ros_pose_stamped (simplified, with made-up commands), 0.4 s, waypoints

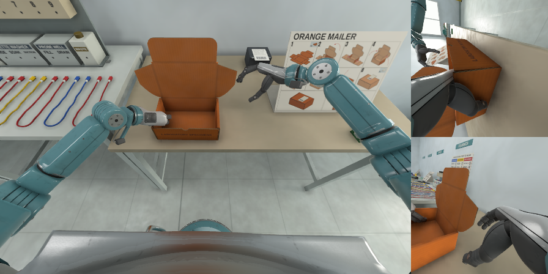R 604 -141 144, 1 58 -81, 83 44 33, 72, tips 15 3 125, 21 90 125, 4 91 125. L 557 194 22, 67 11 -74, -7 99 9, 3, tips 14 -38 123, 21 -56 124, 4 -56 125. Base. Head 1 57. Camera 156 0 501, 55 1 -84, 2 -100 0
right_pose: {position: {x: 0.6043, y: -0.1412, z: 0.1443}, orientation: {x: -0.451, y: -0.838, z: -0.272, w: 0.141}}
right_gripper: {position: 0.0720}
right_thumb: {thumb_x: 0.0151, thumb_y: 0.0033, thumb_z: 0.1245}
right_index: {index_x: 0.0210, index_y: 0.0900, index_z: 0.1255}
right_middle: {middle_x: 0.0044, middle_y: 0.0905, middle_z: 0.1251}
left_pose: {position: {x: 0.5568, y: 0.1939, z: 0.0225}, orientation: {x: -0.014, y: 0.932, z: 0.055, w: 0.358}}
left_gripper: {position: 0.0031}
left_thumb: {thumb_x: 0.0139, thumb_y: -0.0378, thumb_z: 0.1233}
left_index: {index_x: 0.0213, index_y: -0.0557, index_z: 0.1235}
left_middle: {middle_x: 0.0042, middle_y: -0.0560, middle_z: 0.1253}
base: {forward: 0.0000, left: 0.0000, turn_left: 0.000}
head: {pan: 0.017, tilt: 0.991}

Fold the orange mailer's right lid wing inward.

right_pose: {position: {x: 0.6474, y: -0.1402, z: 0.1380}, orientation: {x: -0.518, y: -0.759, z: -0.317, w: 0.235}}
right_gripper: {position: 0.0724}
right_thumb: {thumb_x: 0.0151, thumb_y: 0.0034, thumb_z: 0.1245}
right_index: {index_x: 0.0210, index_y: 0.0898, index_z: 0.1256}
right_middle: {middle_x: 0.0040, middle_y: 0.0909, middle_z: 0.1258}
left_pose: {position: {x: 0.5564, y: 0.1966, z: 0.0103}, orientation: {x: -0.012, y: 0.927, z: 0.058, w: 0.370}}
left_gripper: {position: 0.0000}
left_thumb: {thumb_x: 0.0196, thumb_y: -0.0732, thumb_z: 0.1038}
left_index: {index_x: 0.0199, index_y: -0.0371, index_z: 0.1145}
left_middle: {middle_x: 0.0049, middle_y: -0.0417, middle_z: 0.1180}
